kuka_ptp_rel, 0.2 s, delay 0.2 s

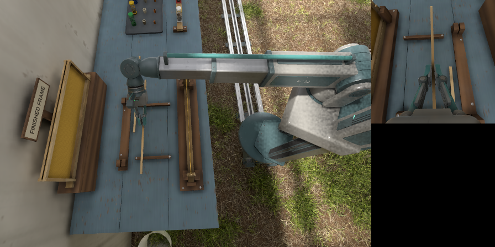R joints -25 91 170 167 42 -93 88, 700 470 85, -32 59 -75, 88 48 0, 6. Torso joints 615. Base. Camera 408 602 792, 16 -28 -95, -90 -45 -2

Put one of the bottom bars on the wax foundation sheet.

PTP_REL {A1 -0.18, A2 2.57, A3 -17.9, A4 -17.8, A5 -0.14, A6 -1.85, A7 1.64}
GRIP(0.0)
